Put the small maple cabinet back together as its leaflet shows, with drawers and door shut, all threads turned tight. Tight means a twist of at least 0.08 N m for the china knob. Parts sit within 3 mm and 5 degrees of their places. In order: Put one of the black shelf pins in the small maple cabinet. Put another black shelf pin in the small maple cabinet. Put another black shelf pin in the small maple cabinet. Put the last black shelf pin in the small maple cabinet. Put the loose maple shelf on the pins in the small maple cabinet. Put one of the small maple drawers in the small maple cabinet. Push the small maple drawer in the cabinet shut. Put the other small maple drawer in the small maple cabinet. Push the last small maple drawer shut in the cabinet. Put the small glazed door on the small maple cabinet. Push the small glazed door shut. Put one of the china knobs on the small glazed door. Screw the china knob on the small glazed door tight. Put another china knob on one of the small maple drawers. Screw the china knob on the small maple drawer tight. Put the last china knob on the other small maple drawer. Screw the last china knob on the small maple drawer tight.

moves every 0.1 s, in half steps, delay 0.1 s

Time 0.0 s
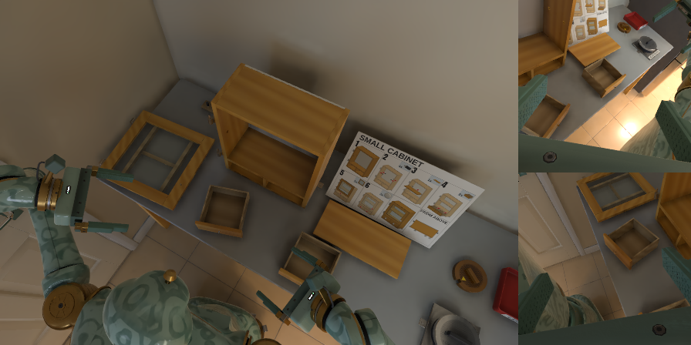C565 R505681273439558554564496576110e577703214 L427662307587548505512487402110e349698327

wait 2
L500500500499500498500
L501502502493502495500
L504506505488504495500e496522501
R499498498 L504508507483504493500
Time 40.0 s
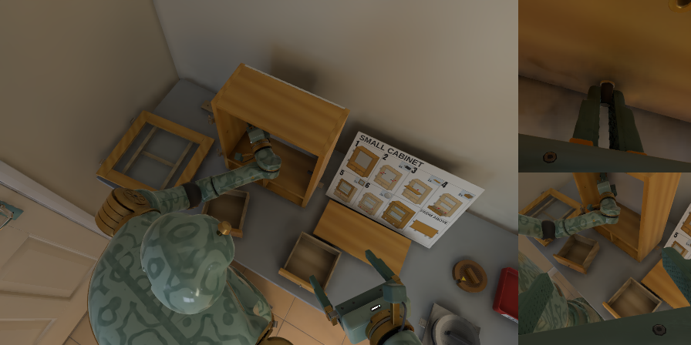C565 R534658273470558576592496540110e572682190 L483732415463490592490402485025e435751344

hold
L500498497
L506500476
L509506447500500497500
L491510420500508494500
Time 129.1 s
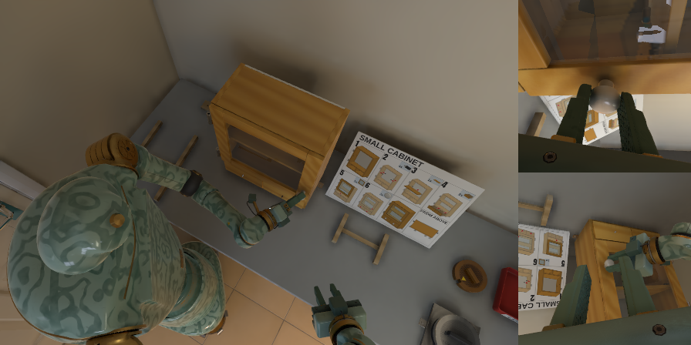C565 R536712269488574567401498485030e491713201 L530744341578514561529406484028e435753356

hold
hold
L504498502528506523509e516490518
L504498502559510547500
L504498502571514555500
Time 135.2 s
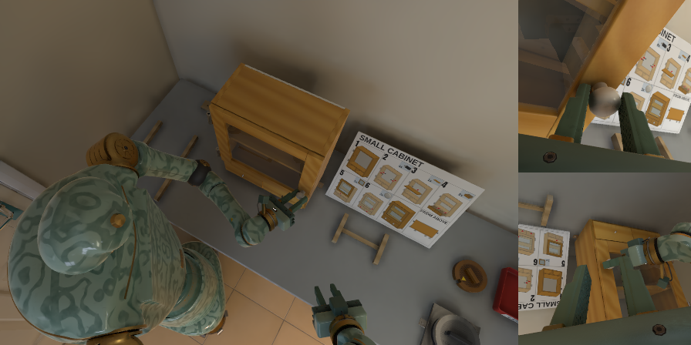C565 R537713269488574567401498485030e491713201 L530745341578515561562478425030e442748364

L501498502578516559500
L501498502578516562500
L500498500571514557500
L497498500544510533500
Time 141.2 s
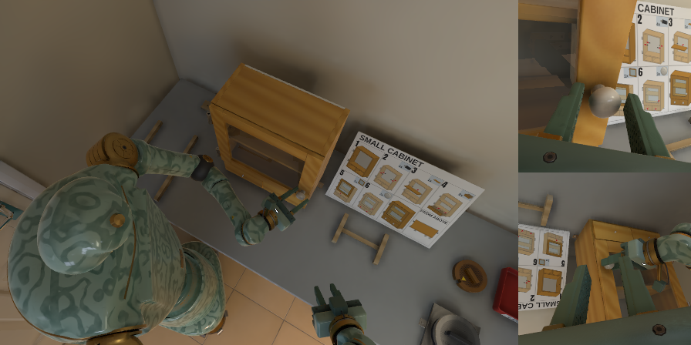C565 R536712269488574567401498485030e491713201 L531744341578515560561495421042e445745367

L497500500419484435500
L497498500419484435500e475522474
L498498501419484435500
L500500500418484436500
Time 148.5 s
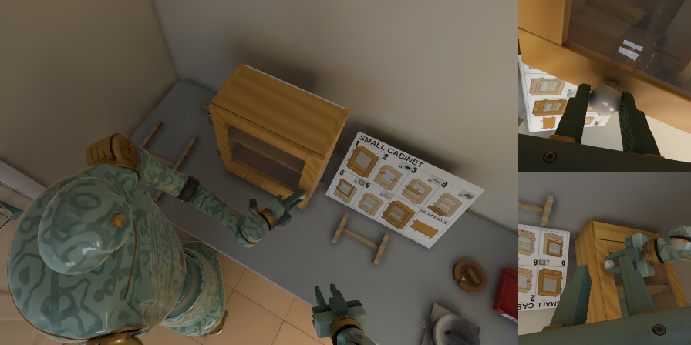C565 R537713269488574567401498485030e491713201 L531745342578515561509401513030e433755353

L501496502584516563500e528478539
L501496502586516563500
L501496502585518564500
L501498502583518565500
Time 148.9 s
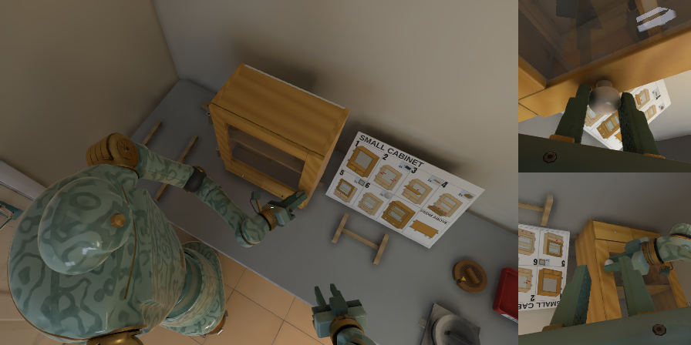C565 R537713269488574567401498485030e491713201 L531745342578515561551428452030e439751360

L500498500585518564500
L500498500585518564500e529470533
L500498500583518565500
L500498500582518564500
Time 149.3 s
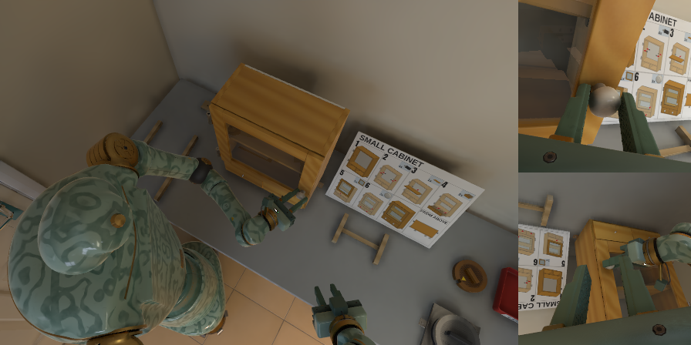C565 R537713269488574567401498485030e491713201 L531745341578515561561501421030e445746366

L500498500578516559500
L498498501547510536500
L498498501516502512500
hold
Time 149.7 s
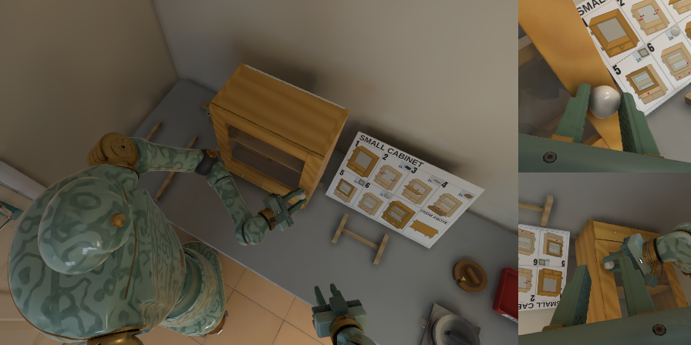C565 R537713269488574567401498485030e491713201 L531745341579515560540562432030e449740371

hold
hold
L497498500465492472512
L497498500432486446500e481522485
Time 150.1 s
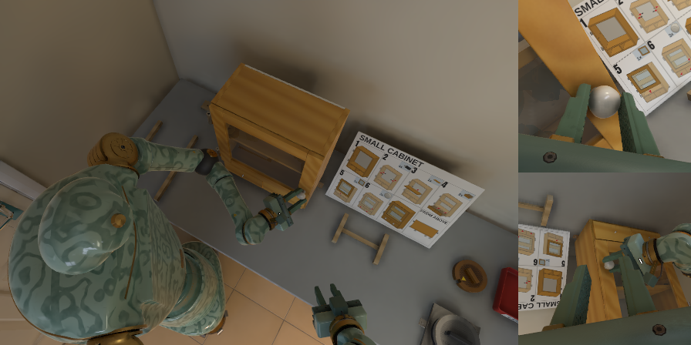C565 R537713269488574567401498485030e491713201 L531745341579515560541559431035e449740371

L498498501419484435500
L500498500418484433500
L500500500419484435500
L499498498419484435500
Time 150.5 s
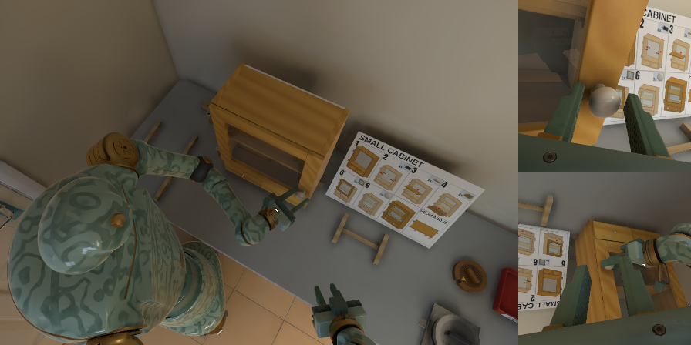C565 R537713269488574567401498485030e491713201 L531744341578515560562486423042e444746366

L499500498417484435500
L498500501418486436500e476520476
L498498501419486435500
L497498500419484435500
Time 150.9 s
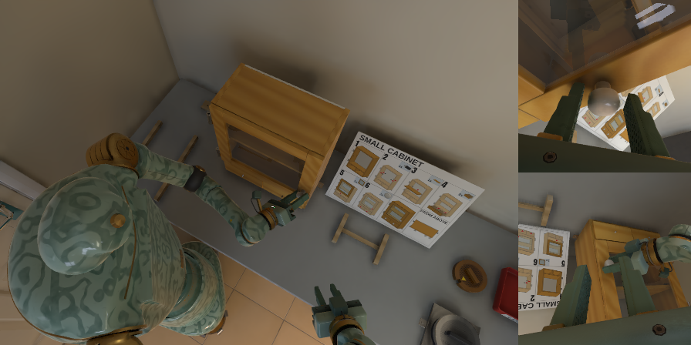C565 R537712269488574567401498485030e491713201 L531744342578514560545419461042e438751360

L499500498418484436500e478516469
L499500498421484436500
L498500501421484436500
L498500501418486436500
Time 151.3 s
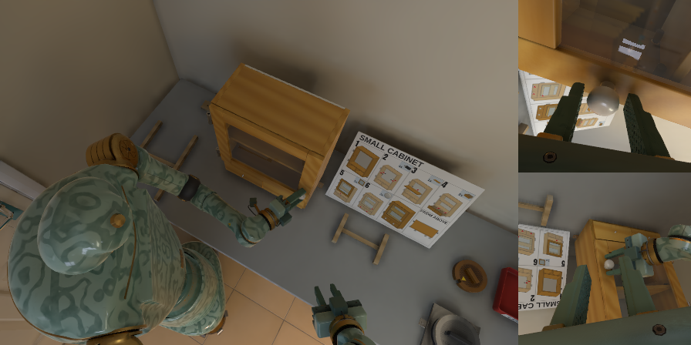C565 R537713269488574567401498485030e491713201 L531744342578514561500403523042e433755353

L499498498418486436500e480510467
L499498498419484435500
L498498501421484436500
L498500501425486441500e482504468
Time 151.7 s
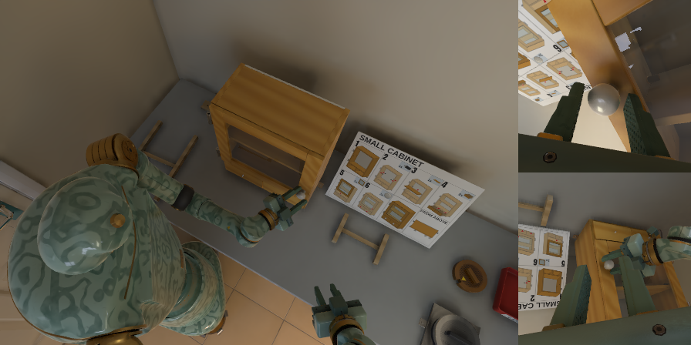C565 R537713269488574567401498485030e491713201 L531744342578514561455445570042e429757345

L499500498453492464500
L499500498483496486500
hold
hold
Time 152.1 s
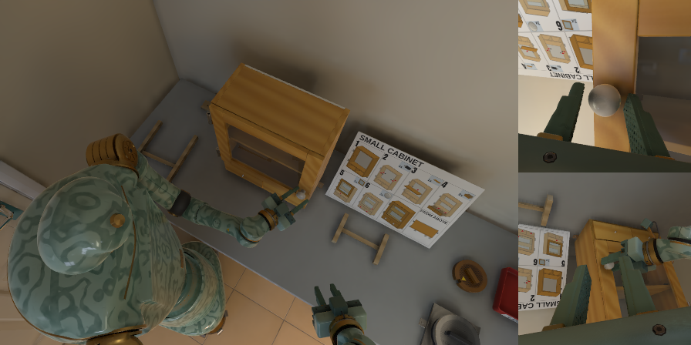C565 R537713269488574567401498485030e491713201 L531744342577514562442478578042e426758340

L500498500535508528486
L500498500570514556500
L498498501583516565500e521494543
L498498501583516565500
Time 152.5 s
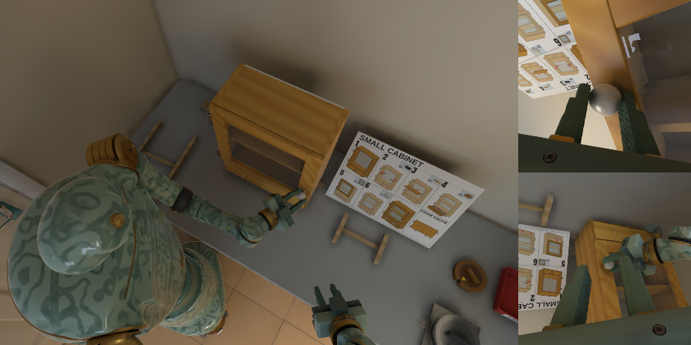C565 R537713269488574567401498485030e491713201 L531744342578515561458439568030e428758343

L500498503584516563500
L500498503585516564497
L500498503585514564500e527484537
L500496503585514564500
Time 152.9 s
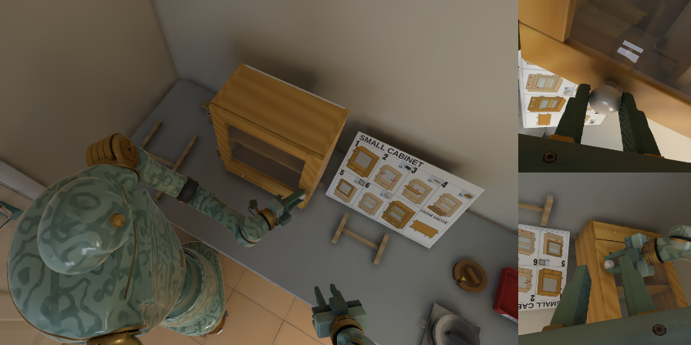C565 R537713269488574567401498485030e491713201 L531745342578515560506402517030e432756351

L500496503585516564500
L501496502585516564500
L501496502585516564500e529476536
L501498502584516563500
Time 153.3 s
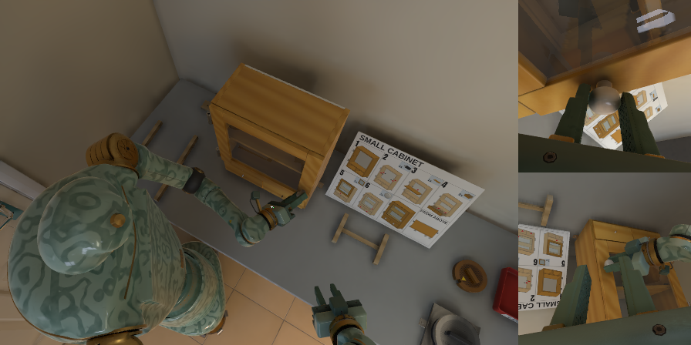C565 R537712269488574567401498485030e491713201 L531745342578515561549425456030e437752358

L500498500585518564500
L500498500585518564500
L500498500583518565500e529470530
L500498500583516565500
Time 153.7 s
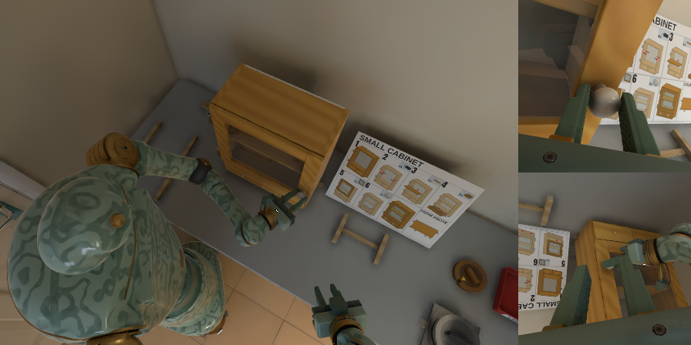C565 R537713269488574567401498485030e491713201 L531744341578515561562495422030e443747365

L500498500585518564500
L498498501578516559500
L498498501547510536500
L498498501516504512500
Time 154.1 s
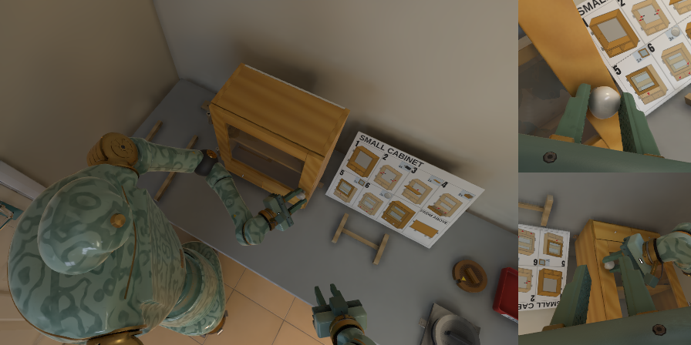C565 R537713269488574567401498485030e491713201 L531745341579515560539564434030e449740370

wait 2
L498498504
L501498507
L501498507
hold
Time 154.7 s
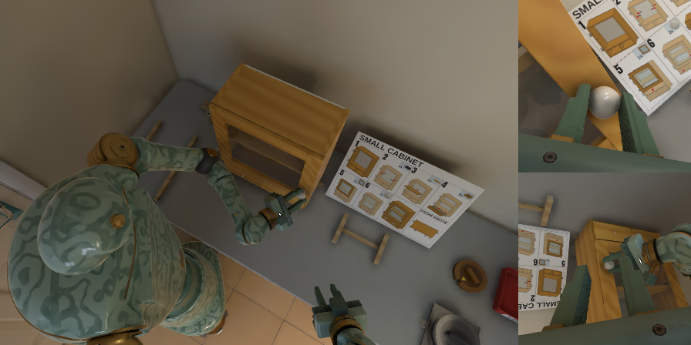C565 R537713269488574567401498485030e491713201 L531745341579515560536567435030e450739371

hold
L500498506500498500513
hold
L498496507500498497500
